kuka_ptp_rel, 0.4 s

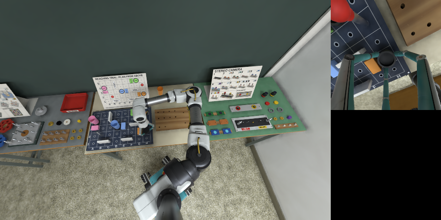R joints 83 45 -90 112 -99 86 68, 431 -113 45, 0 0 -100, -100 0 0, 50, tips 0 -29 198, 28 17 199, -28 17 199. Torso joints 344. Base. Head -36 62. Camera 66 -45 1030, 38 -27 -89, -59 -81 0

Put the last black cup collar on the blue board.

PTP_REL {A1 -0.72, A2 -0.04, A3 -0.32, A4 -0.34, A5 -0.77, A6 -0.61, A7 -0.19}
GRIP(36.0)
